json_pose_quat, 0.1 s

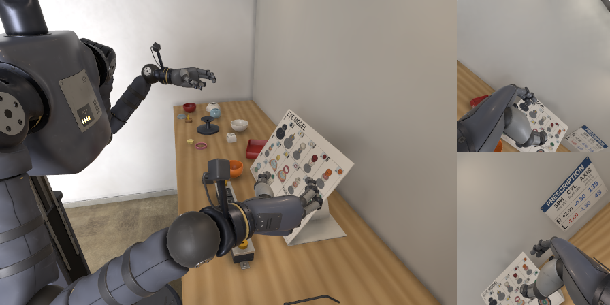R 552 -197 320, 37 92 -11, 92 -38 -7, 65, tips 15 6 124, 24 85 125, 6 88 125, -10 40 66, -21 39 60. L 384 344 384, 61 -78 -13, -79 -61 -2, 65, tips 15 -6 124, 24 -85 125, 6 -88 125, -10 -40 66, -21 -39 59. Base. Camera 415 -594 610, 5 87 -49, 100 -6 -1
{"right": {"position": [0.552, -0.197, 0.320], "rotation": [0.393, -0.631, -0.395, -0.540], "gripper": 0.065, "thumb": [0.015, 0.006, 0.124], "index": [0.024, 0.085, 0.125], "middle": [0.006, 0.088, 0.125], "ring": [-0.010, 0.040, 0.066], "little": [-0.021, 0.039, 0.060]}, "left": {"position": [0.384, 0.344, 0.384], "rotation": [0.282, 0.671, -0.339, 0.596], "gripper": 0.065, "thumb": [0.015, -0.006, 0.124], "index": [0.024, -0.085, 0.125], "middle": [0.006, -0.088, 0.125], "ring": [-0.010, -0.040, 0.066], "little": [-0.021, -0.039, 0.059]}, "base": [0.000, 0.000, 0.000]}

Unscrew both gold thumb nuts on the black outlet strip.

{"right": {"position": [0.539, -0.183, 0.291], "rotation": [0.301, -0.649, -0.484, -0.504], "gripper": 0.051, "thumb": [0.015, 0.011, 0.124], "index": [0.024, 0.080, 0.125], "middle": [0.006, 0.078, 0.125]}, "left": {"position": [0.420, 0.312, 0.347], "rotation": [0.259, 0.704, -0.389, 0.535], "gripper": 0.053, "thumb": [0.015, -0.011, 0.124], "index": [0.024, -0.080, 0.125], "middle": [0.006, -0.082, 0.125], "little": [-0.021, -0.039, 0.060]}}
